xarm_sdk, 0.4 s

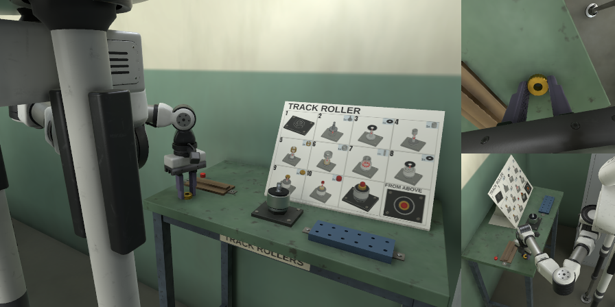R 564 106 16, 1 0 -100, -94 34 -1, 28. Base. Camera -85 -439 387, 82 50 -29, 52 -85 0
arm.set_servo_cartesian([563.8, 105.7, 15.9, -179.6, 0.4, -109.9])
arm.set_gripper_position(219)
base.move(0.0, 0.0, 0.0)

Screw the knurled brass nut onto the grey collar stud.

arm.set_servo_cartesian([563.8, 105.7, 28.9, -179.6, 0.4, -109.9])
arm.set_gripper_position(134)
